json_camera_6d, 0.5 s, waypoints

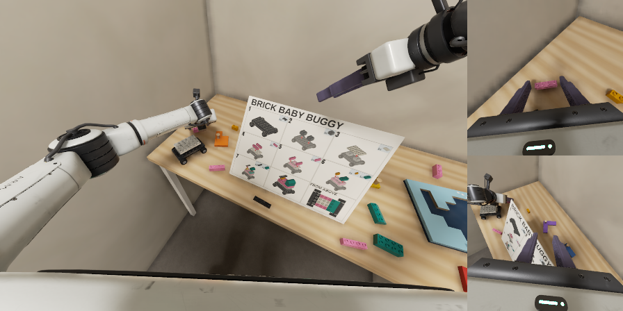R 249 -160 402, -25 2 97, 92 -30 24, 40. L -170 -147 755, -24 -2 97, 93 -28 23, 77. Base. Head 2 51. Camera 536, 0 -63 -78
{"right": {"position": [0.249, -0.160, 0.402], "rotation": [-0.300, -0.952, -0.052, 0.922, -0.304, 0.242], "gripper": 0.040}, "left": {"position": [-0.170, -0.147, 0.755], "rotation": [-0.268, -0.960, -0.083, 0.933, -0.280, 0.227], "gripper": 0.077}, "base": [0.000, 0.000, 0.000], "head": [0.036, 0.890]}

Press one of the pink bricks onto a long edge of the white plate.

{"right": {"position": [0.249, -0.160, 0.402], "rotation": [-0.300, -0.952, -0.052, 0.921, -0.304, 0.242], "gripper": 0.040}, "left": {"position": [-0.172, -0.141, 0.773], "rotation": [-0.267, -0.960, -0.081, 0.936, -0.278, 0.216], "gripper": 0.077}, "base": [0.000, 0.000, 0.000], "head": [0.036, 0.890]}
